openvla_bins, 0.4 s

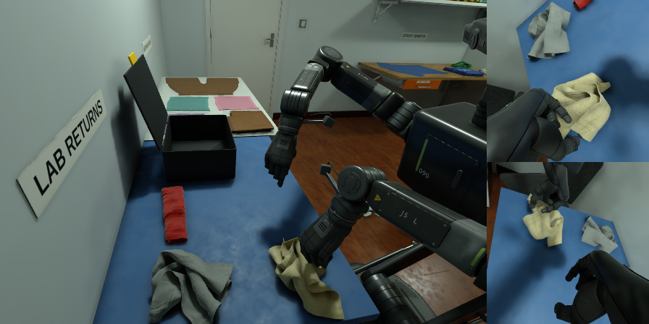R 121 47 761, 2 75 66, -41 60 -68, 24, tips 15 20 124, 15 74 125, 6 44 74, -10 40 66, -21 39 60. L 185 224 607, 27 75 60, 91 -41 10, 13, tips 15 -27 125, 15 -66 125, 6 -44 75, -10 -40 66, -22 -39 59. Base. Camera 577, 5 -84 -53

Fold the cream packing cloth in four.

128 128 128 128 128 128 64 128 128 128 128 128 128 128 128 128 128 128 128 128 128 128 128 137 134 128 128 128 21 128 124 128 128 131 128 128 128 128 128 128 128 128 128 128 128 128 128
